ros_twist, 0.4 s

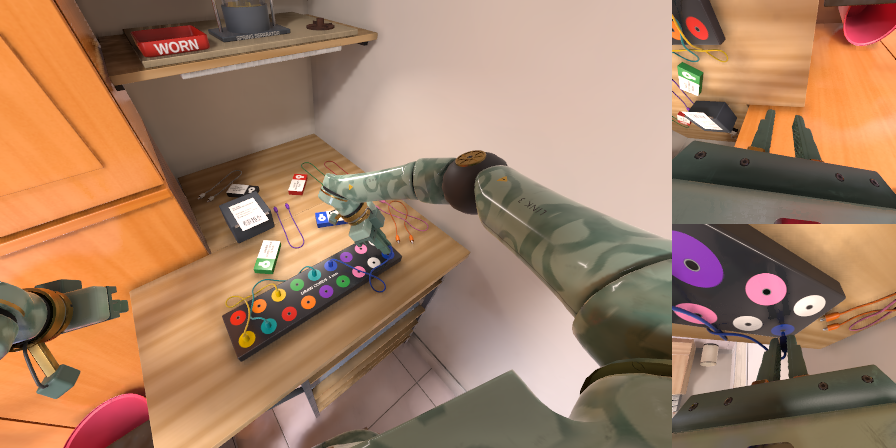R 484 -295 56, -38 -52 -77, 82 -57 -3, 11. L 449 273 170, 50 0 -87, 0 100 0, 26. Base. Head -20 47. Camera 136 -27 589, 64 -24 -73, -34 -94 0

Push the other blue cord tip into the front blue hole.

right_twist: {linear: {x: -0.002, y: -0.001, z: -0.020}, angular: {x: 0.00, y: 0.00, z: 0.00}}
right_gripper: {position: 0.000}
left_twist: {linear: {x: 0.000, y: 0.000, z: 0.000}, angular: {x: 0.00, y: 0.00, z: 0.00}}
left_gripper: {position: 0.026}
cmd_vel: {linear: {x: 0.000, y: 0.000}, angular: {z: 0.000}}
head: {pan: 0.00, tilt: 0.00}
